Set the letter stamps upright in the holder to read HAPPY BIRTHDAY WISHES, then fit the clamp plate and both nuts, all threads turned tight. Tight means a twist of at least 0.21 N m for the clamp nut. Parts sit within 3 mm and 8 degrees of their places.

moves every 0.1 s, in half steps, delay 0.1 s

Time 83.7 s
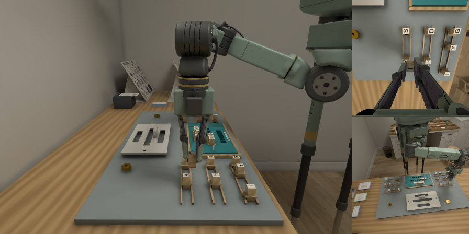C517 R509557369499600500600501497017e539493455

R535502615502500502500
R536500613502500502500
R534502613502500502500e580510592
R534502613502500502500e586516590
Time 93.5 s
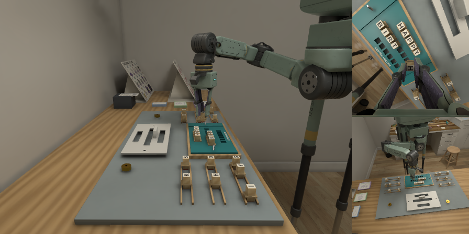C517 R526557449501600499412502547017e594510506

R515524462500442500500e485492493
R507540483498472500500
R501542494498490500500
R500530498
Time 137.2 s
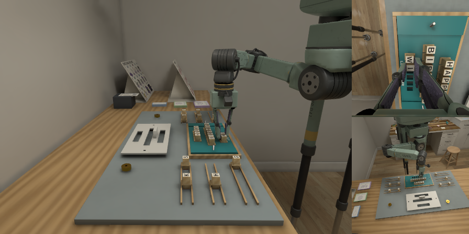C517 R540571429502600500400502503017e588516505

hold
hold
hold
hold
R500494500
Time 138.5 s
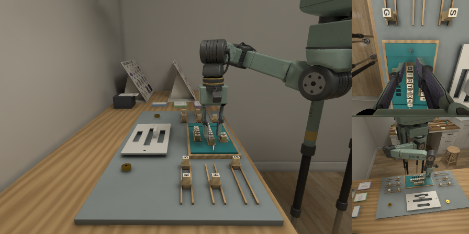C517 R527564413501600500400501503027e569509495

R430500411499500504500
R431502413
R435502418
R445504432
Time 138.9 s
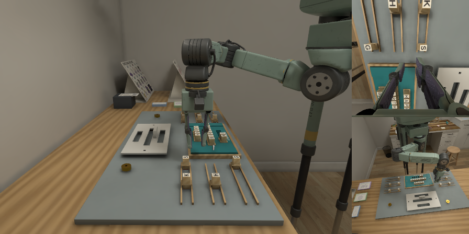C517 R512564395500600500400500503027e551507480

R465506456
R483506481
R493502495
hold
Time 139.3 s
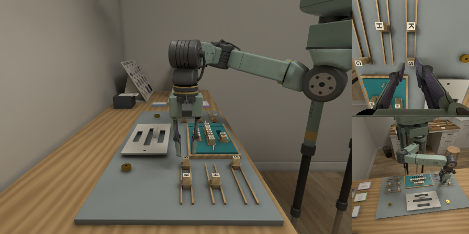C517 R506565387500600500400500503027e543507470

hold
hold
R500508500
R500516500
R500526500
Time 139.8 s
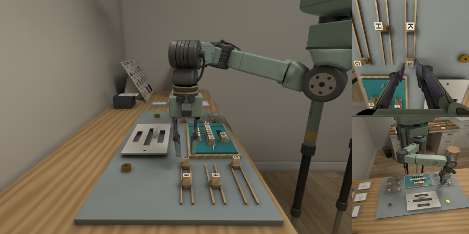C517 R506566387500600500400500503027e543507470

R500532500
R500524500
R500510500
hold
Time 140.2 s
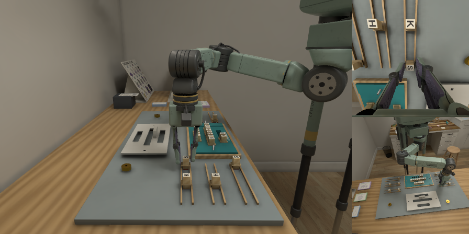C517 R505571387500600500400500503027e542510470

hold
R500500500500500500487
hold
hold
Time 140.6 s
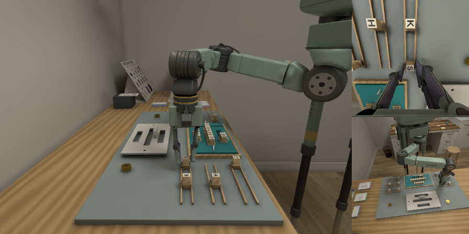C517 R506571387500600500400500503027e542510470

hold
hold
R500500500500500500494
hold
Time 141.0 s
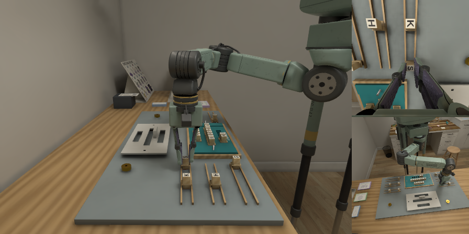C517 R506571387500600500400500503017e542510470

hold
R500490500
R502476502
R505452507
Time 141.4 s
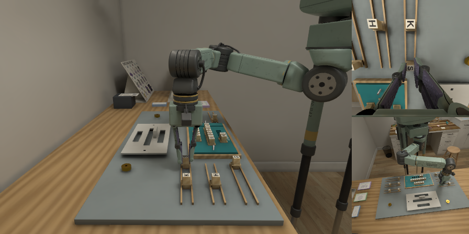C517 R506570387500600500400500503017e542510470

R511436518
R530442541
R548460567500500498500
R561482585
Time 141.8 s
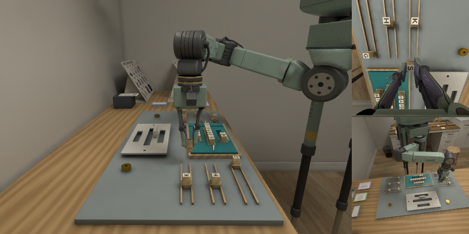C517 R510559393499600500400499503017e546505473

R566494590501500496500
R566500592
R567502594501500496500
R567502594501500496500e596528571
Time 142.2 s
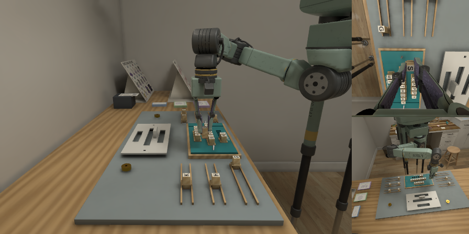C517 R523557412500600500400500503017e562505489

R566502590e599526561
R563504586501500496500e603524554
R553508574e591522540
R534524550e560530526
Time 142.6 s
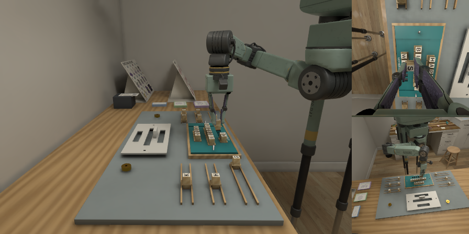C517 R537558430502600499400502503017e583510503

R516540525e528528513
R507542507
R502532502
R500518500
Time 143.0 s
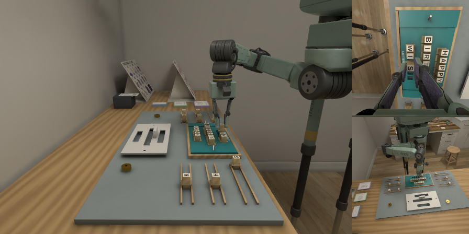C517 R540565434503600500400503503017e592515506

R500506500
hold
hold
R500502500
R500504500
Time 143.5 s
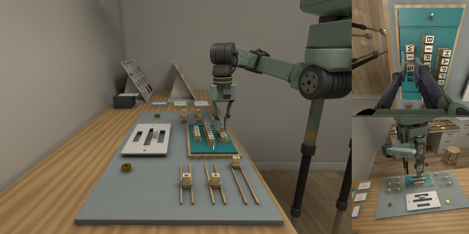C517 R540566434502600500400502503017e592516507

R500506500
R500508500
R500510500
R500512500
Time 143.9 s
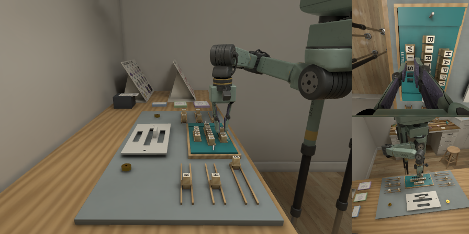C517 R540568434503600500400503503017e592517507

R500512500
R500510500
R500510500
R500508500
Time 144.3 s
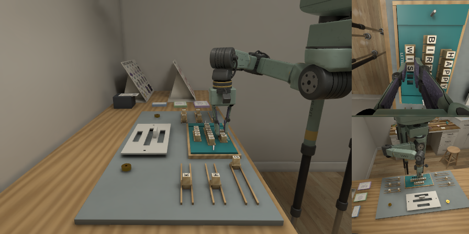C517 R540570434503600500400503503017e592518507

R500506500
hold
hold
R500502500500500498511
hold
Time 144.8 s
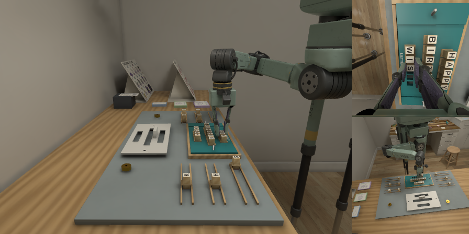C517 R540571434502600500400502503017e592519507

hold
hold
hold
hold
R500494500
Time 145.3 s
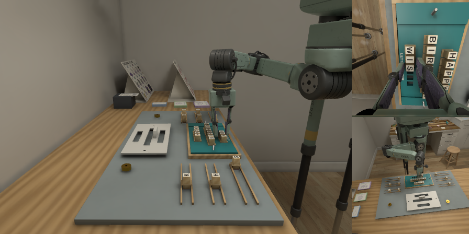C517 R540571434503600500400503503028e592519507

R500484498
R496474487
R491468468
R486472441
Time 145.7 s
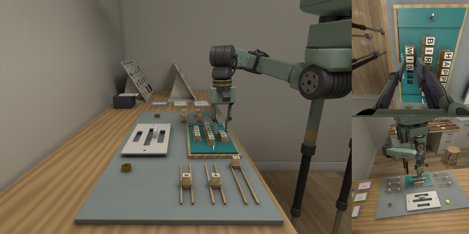C517 R540567433503600500400503503028e591517506

R481486418500500502500
R476496403
R474500398
R474500398500500502500
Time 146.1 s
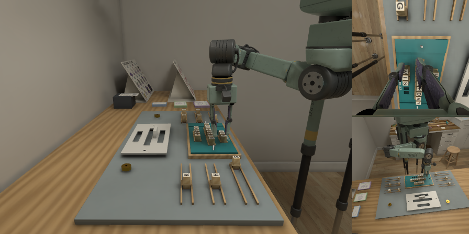C517 R535564415502600500400502503028e574511499

R476500399
R475500396
R476500401497500504500
R476498401
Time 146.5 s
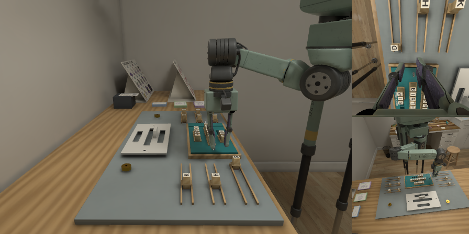C517 R530564394502600501400502503028e554507483

R476500401
R474500398
R475502407
R482504426500500502500
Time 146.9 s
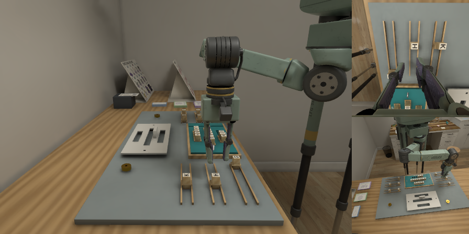C517 R525564373501600500400501503028e540504465

R488506451
R494504475
R497502493
hold
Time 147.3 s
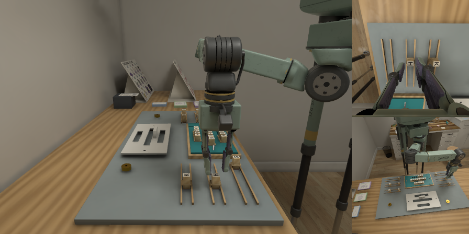C517 R523565364500600500400500503028e535504453

hold
hold
R500508500
R500516500
R500526500
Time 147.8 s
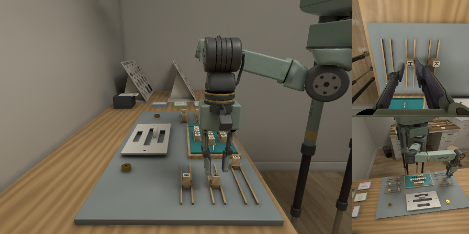C517 R522566364500600500400500503028e535504454

R500530500
R500522500
R500512500
hold
